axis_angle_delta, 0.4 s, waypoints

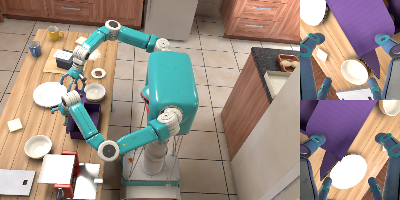R 550 -34 1127, 28 30 -91, 95 -24 21, 104, tips 0 -58 123, 60 0 123, 0 59 123, -59 0 124. L 559 155 1131, 28 -31 -91, -96 -17 -24, 106, tips 0 60 123, 60 0 123, 0 -60 123, -60 0 123. Base. Camera 277 1053 2329, -10 -64 -76, -99 4 11

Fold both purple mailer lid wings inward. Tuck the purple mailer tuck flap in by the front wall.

right position: 0.3 0.3 -0.8; rotation: 0.85 0.00 0.53 11.7; gripper: 10.3; thumb: 0.0 0.1 0.0; index: 0.0 0.0 0.0; middle: 0.0 0.0 0.0; ring: 0.0 0.0 0.0
left position: 0.3 -0.4 -0.6; rotation: -0.86 0.12 -0.50 11.2; gripper: 10.5; thumb: 0.0 0.0 0.0; index: 0.1 0.0 0.0; middle: 0.0 -0.1 0.0; ring: 0.0 0.0 0.0
base: 0.0 0.0 0.0
